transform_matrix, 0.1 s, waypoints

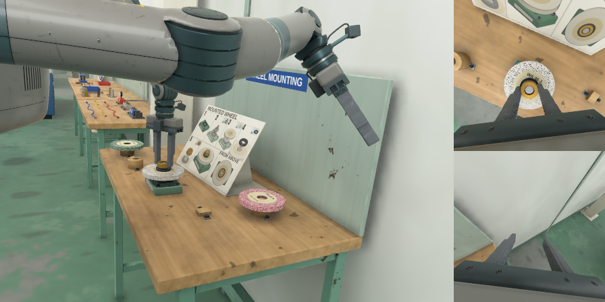R 819 109 352, 64 -10 -77, -16 -99 0, 74. L 275 563 99, 1 0 -100, 92 -40 0, 45. Base. Camera 569 -632 490, -6 96 -26, 99 8 7
right matrix: 0.756 -0.159 0.635 0.819 -0.124 -0.987 -0.100 0.109 0.643 -0.003 -0.766 0.352; gripper: 0.074
left matrix: 0.397 0.918 0.006 0.275 0.918 -0.397 0.003 0.563 0.005 0.004 -1.000 0.099; gripper: 0.045
base: 0.000 0.000 0.000

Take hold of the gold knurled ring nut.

right matrix: 0.758 -0.152 0.634 0.819 -0.112 -0.988 -0.102 0.108 0.642 0.007 -0.767 0.351
left matrix: 0.751 0.660 0.005 0.274 0.660 -0.751 -0.002 0.562 0.002 0.005 -1.000 0.099; gripper: 0.036
